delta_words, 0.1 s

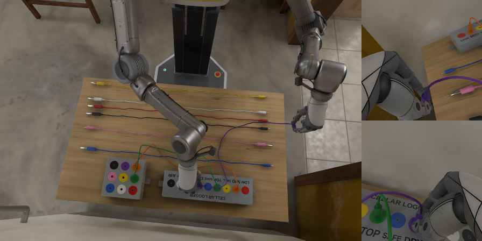R 60 977 61, 32 94 -9, -26 0 -96, 0, tips 17 40 134, 18 62 136, 7 48 68, -11 46 60. L 429 908 276, -17 99 -2, -8 0 100, 2, tips 16 -37 135, 17 -64 136, 7 -47 70, -11 -46 63. Base. Camera 1045, -1 95 31, 100 1 0

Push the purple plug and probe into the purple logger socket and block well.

R down 2t500500499i499500500m500499500r500500500 L right 0 close 2t500493498i501508498m500500499r500500500 B500500500
